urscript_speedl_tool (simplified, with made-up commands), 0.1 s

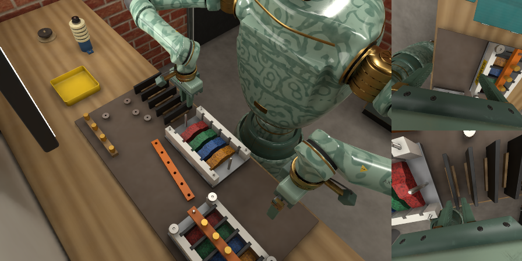R -26 732 633, 0 100 0, -66 0 76, 22. L 227 641 249, 0 100 0, -77 0 -64, 110. Base. Camera 1597, 1 82 57, 100 -1 0

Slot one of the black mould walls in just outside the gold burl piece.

right: speedl(in_tool([-0.003, 0.000, 0.035, 0.00, 0.00, 0.00]), a=5)
right: rq_move(205)
left: speedl(in_tool([0.000, 0.000, 0.000, 0.00, 0.00, 0.00]), a=5)
left: rq_move(0)
set_base([0.000, 0.000, 0.00])
